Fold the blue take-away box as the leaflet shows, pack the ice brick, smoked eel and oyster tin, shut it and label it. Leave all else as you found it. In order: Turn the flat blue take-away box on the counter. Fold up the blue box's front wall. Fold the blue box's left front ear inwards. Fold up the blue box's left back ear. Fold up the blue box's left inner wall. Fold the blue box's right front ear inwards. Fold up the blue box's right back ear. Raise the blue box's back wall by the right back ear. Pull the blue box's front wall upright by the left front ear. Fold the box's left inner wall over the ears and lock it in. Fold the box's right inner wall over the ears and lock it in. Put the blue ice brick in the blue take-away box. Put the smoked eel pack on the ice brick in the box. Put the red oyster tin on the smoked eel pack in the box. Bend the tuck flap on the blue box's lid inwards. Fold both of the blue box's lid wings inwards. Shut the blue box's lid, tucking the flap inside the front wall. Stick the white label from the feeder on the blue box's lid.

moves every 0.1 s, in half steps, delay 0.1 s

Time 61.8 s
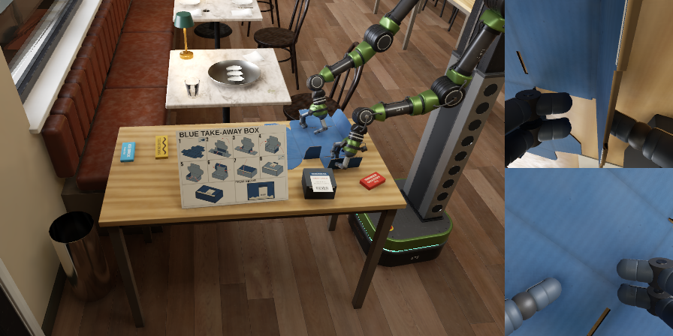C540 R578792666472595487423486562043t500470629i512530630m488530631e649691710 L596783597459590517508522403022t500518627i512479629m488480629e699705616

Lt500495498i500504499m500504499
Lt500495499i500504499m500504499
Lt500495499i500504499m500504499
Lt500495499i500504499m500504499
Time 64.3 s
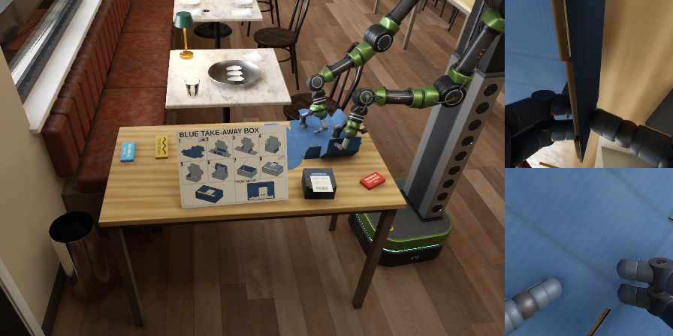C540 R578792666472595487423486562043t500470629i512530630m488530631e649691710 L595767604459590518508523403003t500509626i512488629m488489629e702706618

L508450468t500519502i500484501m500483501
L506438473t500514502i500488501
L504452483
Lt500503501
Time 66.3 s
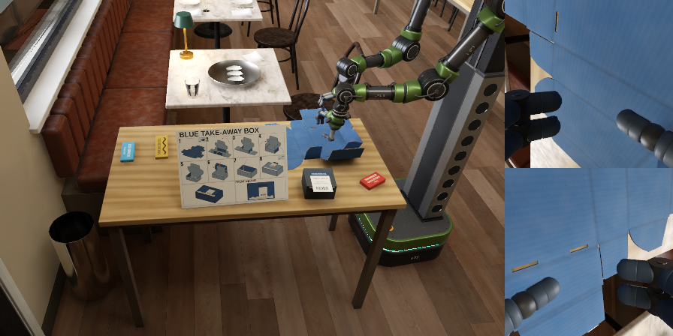C540 R597770677443581488420442485045t500468630i512530630m488530631e688707722 L585773639465580549526559423043t500531630i512471630m488470630e686701622

R570496541531434537500 L501588497
R576498543530436535500 L503562497
R579502546527442532500 L504548498
R583524549519460522500 L504534498
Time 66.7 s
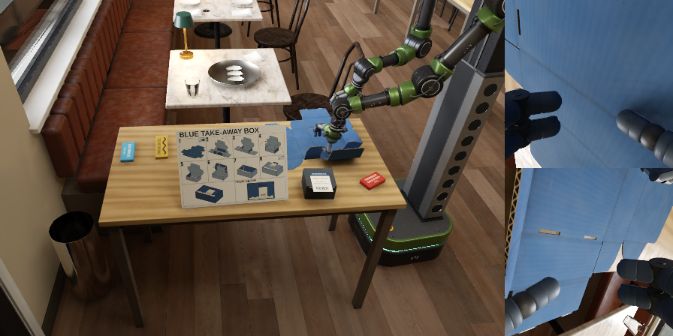C540 R609769683434572478446435447045t500468630i512530630m488530631e706708732 L585788639464579550526560425043t500530629i512471630m488470630e679697622

R575548548
R540564533505494502500 Lt500506503
R500570515503498497500 Lt500508504
R472572501502500495500 Lt500509504
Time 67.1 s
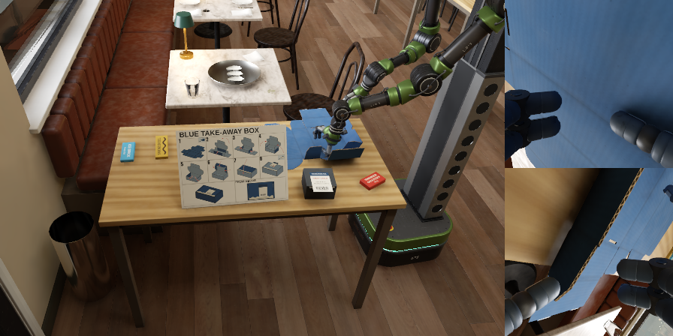C540 R619776690432569474458435436045t500468630i512530630m488530631e718705741 L585790638464579549526559424037t500525626i512471630m488470630e676696622

R458568494501498493500 Lt500511505
R441548491506490493500 Lt500512505
R428524490510480493500 Lt500513506
R432504484516468493500 Lt500514506
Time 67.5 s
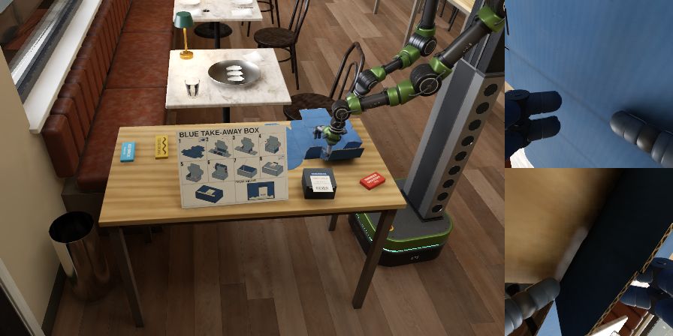C540 R612787689436572473458438434045t500468630i512530630m488530631e712707735 L585790638464580549527559424038t500526626i512471630m488470630e676696622

R448492475520460491500 Lt500515507
R460486469522454490500t500501499 Lt500516506
R468484462522450490500 Lt500517506
R471482443520446491500 Lt500518506
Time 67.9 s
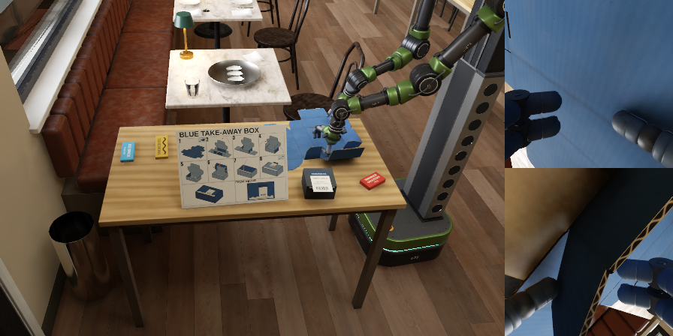C540 R603786686446578468472447420045t500468630i512530630m488530631e702708729 L584790639464580549527559424039t500527627i512471630m488470630e676696622

R479482422516442491500 L507516501t500518506
R494488407516446491500t500502500 Lt500519506
R514496402514454492500 Lt500519506
R536508412513462494500 Lt500520506
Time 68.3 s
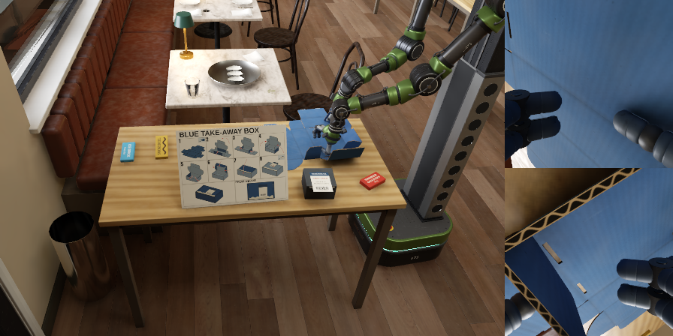C540 R601784673462584461497457410044t500469629i512530630m488530631e693708724 L584790639464580548527558423040t500528628i512471630m488470630e676696622

R553516427510470498500 Lt500521506
R560522448506480499500 Lt500521507
R558522464
R541518480 Lt500522506
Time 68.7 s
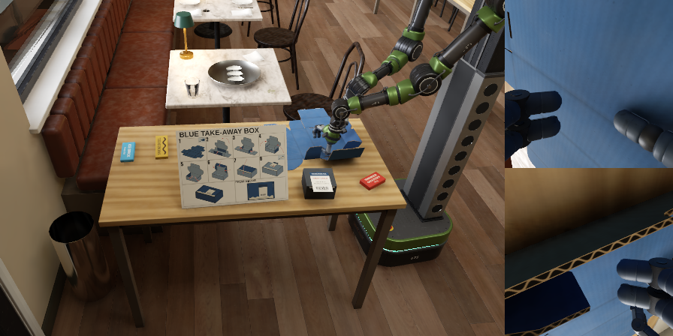C540 R609786661469587460511462408043t500469629i512530630m488530631e691708721 L584789639464580548527558423041t500528629i512471630m488470630e676696622

R516508493
R479490507497506499500
R449474522496512500500 Lt500522505
R432458545492520501500t500499500
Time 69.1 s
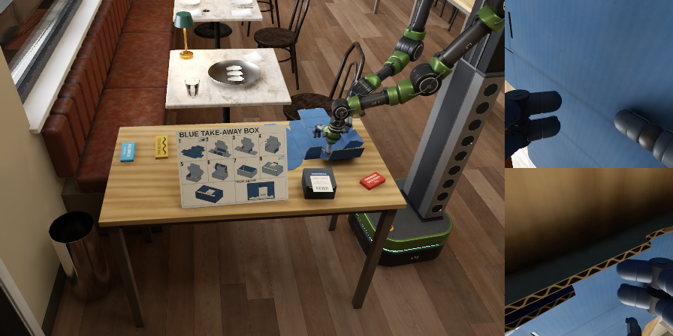C540 R611787660469586460511462408043t500470629i512530630m488530631e692708721 L584789639464580548527559423041t500529629i512471630m488470630e676696622

R437452565493522503500 Lt500523505
R465452570499504512500
R495456563508480518500 Lt500524505
R518462556515460524500
